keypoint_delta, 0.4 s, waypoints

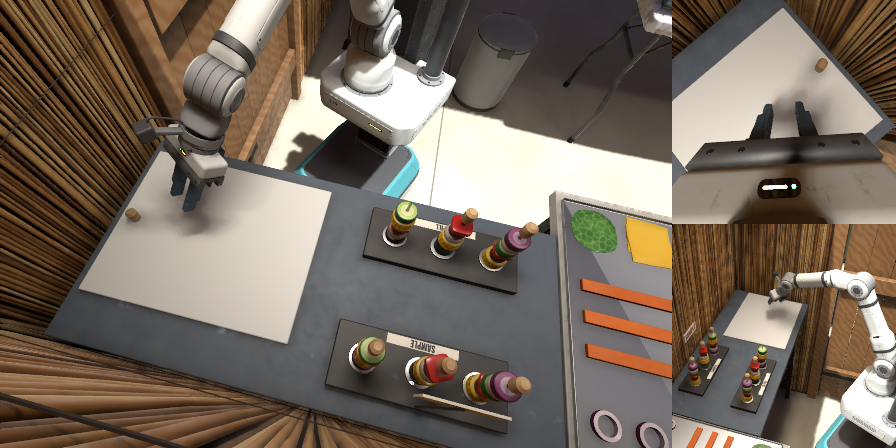R -244 566 330, -41 85 -34, -65 -1 76, 32. Camera 665, 6 89 45, 100 -6 0

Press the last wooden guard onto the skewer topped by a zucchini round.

R390535498483500512495499521
